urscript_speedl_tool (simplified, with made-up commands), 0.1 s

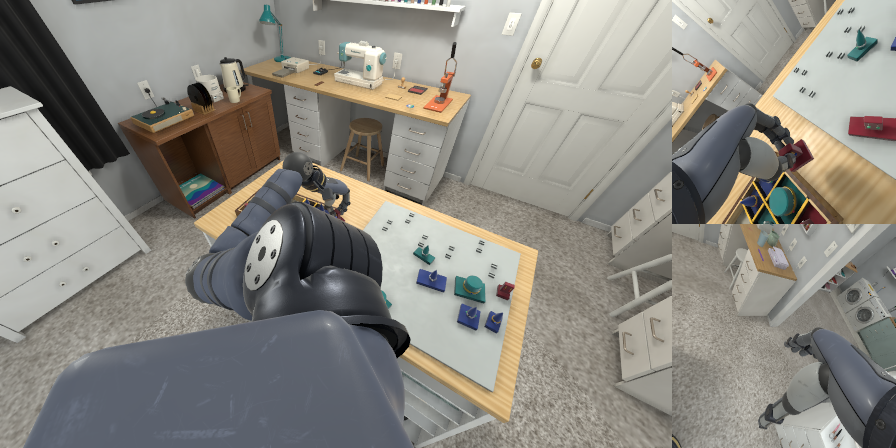R 459 247 -108, 0 100 0, 98 0 19, 96, tips 15 -12 123, 21 106 124, 4 106 125, -13 107 122, -28 104 102. L 3 565 595, 0 100 1, -82 1 -57, 8, tips 15 -36 124, 23 -59 125, 6 -58 125, -10 -43 56, -22 -42 50. Base. Head 79 46. Camera 1540, 0 72 69, 100 0 0

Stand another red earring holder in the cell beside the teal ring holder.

right: speedl(in_tool([0.000, 0.000, 0.000, 0.00, 0.00, 0.00]), a=5)
right: rq_move(0)
right: set_thumb([0.000, 0.000, 0.000])
right: set_index([0.000, 0.000, 0.000])
right: set_middle([0.000, 0.000, 0.000])
right: set_ring([0.000, 0.000, 0.000])
right: set_little([0.000, 0.000, 0.000])
left: speedl(in_tool([-0.201, 0.186, -0.003, 0.01, 0.01, -0.81]), a=5)
left: rq_move(255)
left: set_thumb([0.000, 0.000, 0.000])
left: set_index([0.000, 0.000, 0.000])
left: set_middle([0.000, 0.000, 0.000])
left: set_ring([0.000, 0.000, 0.000])
left: set_little([0.000, 0.000, 0.000])
set_base([0.000, 0.000, 0.00])
set_head([0.00, 0.00])
